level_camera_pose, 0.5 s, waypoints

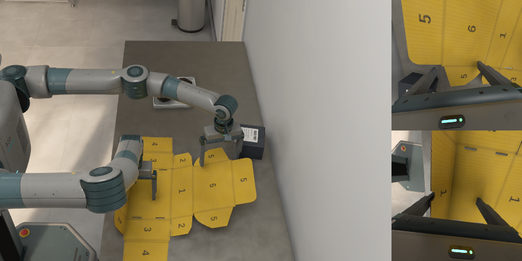R -167 1301 1009, -1 100 0, 100 1 0, 127. L 141 1250 1150, 0 100 0, -96 0 -27, 128. Base. Camera 1316, 3 69 72, 100 -4 0
R458825502499600500600501500127 L535812537500600500404500473128 B500500500

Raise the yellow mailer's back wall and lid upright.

R458827502496600500600504501128 L527816537
